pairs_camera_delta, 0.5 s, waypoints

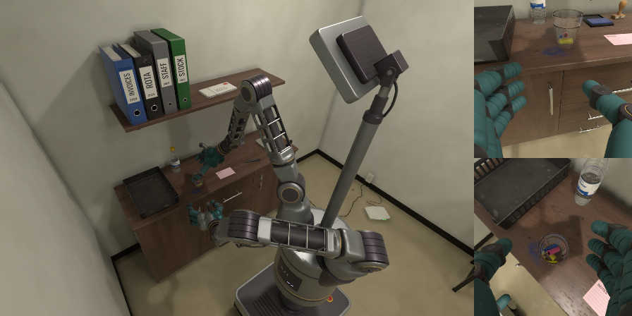R -254 72 1614, -66 49 56, 18 -63 76, 148, tips 0 -95 232, 37 82 235, 0 82 235, -37 83 235. L -219 310 1552, -40 -28 87, 91 -25 34, 114, tips 0 72 232, 37 -70 235, 0 -70 235, -37 -69 235. Camera 1263, 2 -76 -65

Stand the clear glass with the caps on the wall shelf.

R: position x=+62 y=+10 z=+30 rotation rx=+0.8 ry=-8.4 rz=-1.5 grip=-13 thumb thumb_x=+0 thumb_y=+12 thumb_z=+0 index index_x=+0 index_y=-2 index_z=+0 middle middle_x=+0 middle_y=-2 middle_z=+0 ring ring_x=+0 ring_y=-3 ring_z=+0 | L: position x=+0 y=+0 z=+0 rotation rx=+0.8 ry=+0.3 rz=-0.4 grip=+1 thumb thumb_x=+0 thumb_y=+0 thumb_z=+0 index index_x=+0 index_y=+0 index_z=+0 middle middle_x=+0 middle_y=-1 middle_z=+0 ring ring_x=+0 ring_y=+0 ring_z=+0
